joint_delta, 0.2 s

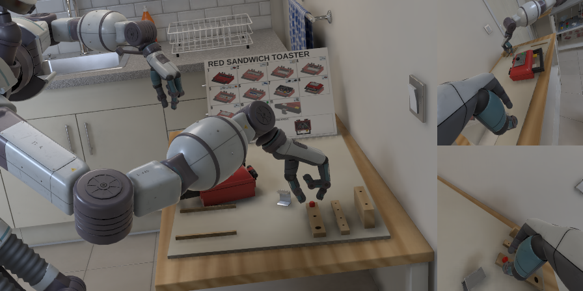R joints 89 38 -66 94 36 -72 54, 860 -146 56, 5 -1 -100, 100 0 5, 12, tips 21 35 153, 23 81 155, 9 55 93. L joints 117 102 -92 135 95 -52 -11, 471 381 179, 0 0 -100, -75 67 0, 9, tips 22 -37 153, 23 -79 155, 8 -54 93. Torso joints 435. Base. Camera 729 -1576 754, -5 93 -35, 99 2 -11

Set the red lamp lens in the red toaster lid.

R494500501497496514499501t500500500i500500500m500500500 L500500500500500500500501t500500500i500500500m500500499 B500500500
